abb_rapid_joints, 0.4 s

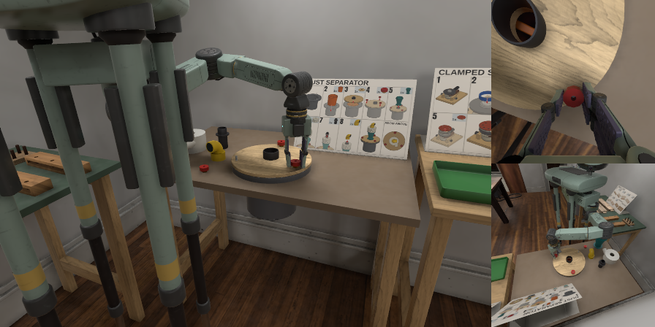R joints 29 105 95 110 78 81 -136, 280 -469 59, 1 0 -100, -1 -100 0, 31. Torso joints 609. Base. Camera -599 -297 437, 92 -1 -40, -3 -100 -5
MoveAbsJ [28.8,104.6,95.0,109.6,78.0,80.8,-136.4], vmax, fine, tool0;
g_MoveTo 31.2;
Set_torso [609.5];
Set_base [0.0,0.0,0.0];

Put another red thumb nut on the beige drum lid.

MoveAbsJ [28.6,101.5,92.7,109.6,80.4,83.9,-82.6], vmax, fine, tool0;
g_MoveTo 25.2;
Set_base [0.0,0.1,0.0];
